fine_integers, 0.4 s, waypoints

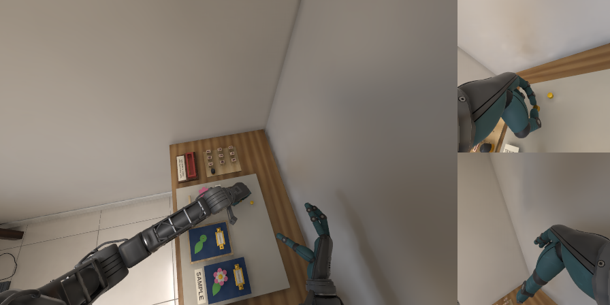R 372 -126 343, 62 68 -38, 77 -44 46, 96, tips 15 -12 123, 21 106 124, 4 106 125, -13 107 122. L 463 47 81, 0 0 -100, -86 51 0, 2, tips 18 -34 107, 22 -56 108, 7 -45 63, -10 -43 57. Base. Camera 223 21 901, 48 15 -87, 31 -95 0
37212,-12562,34271,-19329,-15539,-16359,9600,1494,-1203,12306,2112,10564,12424,395,10632,12533,-1255,10668,12163,46306,4672,8070,15614,-27239,65,167,1761,-3370,10670,2192,-5599,10835,674,-4474,6319,-1028,-4287,5654,0,0,0

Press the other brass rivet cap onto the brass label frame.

37199,-12557,34265,-19343,-15532,-16366,9600,1492,-1200,12307,2112,10562,12425,393,10631,12533,-1256,10666,12164,35677,5687,7931,15584,-27223,22,0,1865,-4268,10165,2108,-4628,10225,672,-4466,6264,-1026,-4301,5618,-14,-7,1
